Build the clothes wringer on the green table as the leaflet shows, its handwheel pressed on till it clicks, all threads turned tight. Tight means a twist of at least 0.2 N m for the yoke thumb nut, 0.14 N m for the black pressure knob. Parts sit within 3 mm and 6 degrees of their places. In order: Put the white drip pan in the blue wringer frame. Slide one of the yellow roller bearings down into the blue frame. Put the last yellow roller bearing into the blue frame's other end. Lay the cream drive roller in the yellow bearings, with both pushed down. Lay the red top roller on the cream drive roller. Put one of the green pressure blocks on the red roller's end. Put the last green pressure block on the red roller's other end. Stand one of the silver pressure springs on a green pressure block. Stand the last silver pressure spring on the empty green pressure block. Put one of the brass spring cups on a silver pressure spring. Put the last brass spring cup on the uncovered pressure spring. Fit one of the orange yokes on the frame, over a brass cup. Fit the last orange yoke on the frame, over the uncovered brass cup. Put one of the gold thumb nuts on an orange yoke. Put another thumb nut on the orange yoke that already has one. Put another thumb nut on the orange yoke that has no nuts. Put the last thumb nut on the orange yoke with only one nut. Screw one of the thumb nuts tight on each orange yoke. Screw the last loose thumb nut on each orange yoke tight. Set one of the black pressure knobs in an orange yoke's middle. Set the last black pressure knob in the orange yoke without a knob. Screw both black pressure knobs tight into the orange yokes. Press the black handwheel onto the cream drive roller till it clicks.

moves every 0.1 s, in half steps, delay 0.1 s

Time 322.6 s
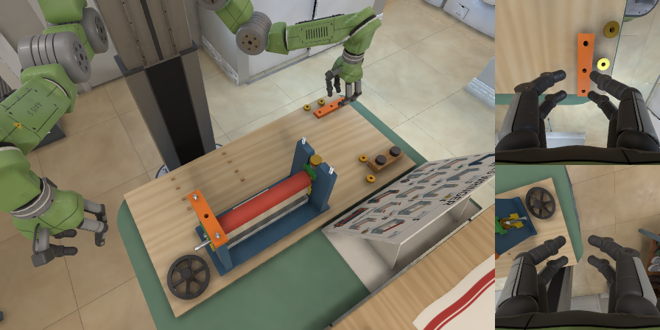C557 R419635298500600500406500466033t518475647i518524646m482524647r482476646e404591371 L573682438499600500449500586035t519525646i518475647m482474646r482525647e500635458

L508514523
hold
L498498501499500498500
hold
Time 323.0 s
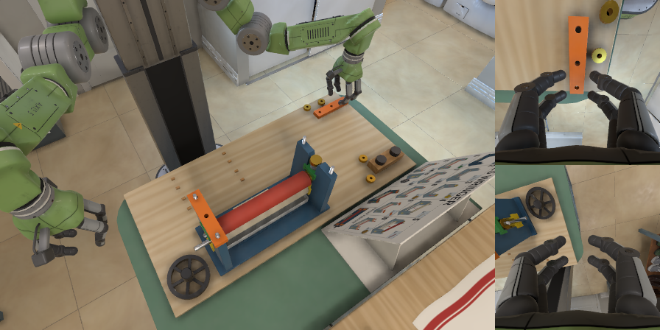C557 R419635298500600500406500466033t518475647i518524646m482524647r482476646e404591371 L574684441500600500448500585035t519525646i518475647m482474646r482525647e501636458

hold
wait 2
L498498501
L496498500
Le496458502
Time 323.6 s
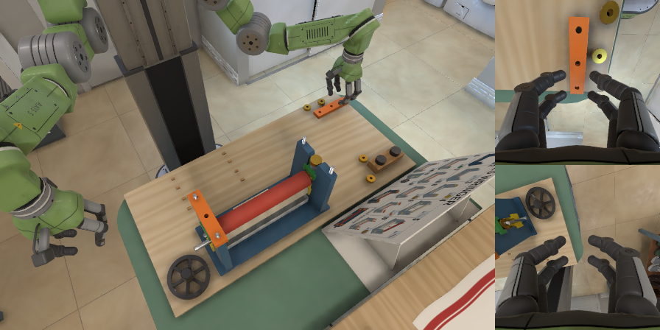C557 R419635298500600500406500466033t518475647i518524646m482524647r482476646e404591371 L574684441500600500448500585035t519525646i518475647m482474646r482525647e500636458

hold
hold
L498510501
L498524501
L498536501
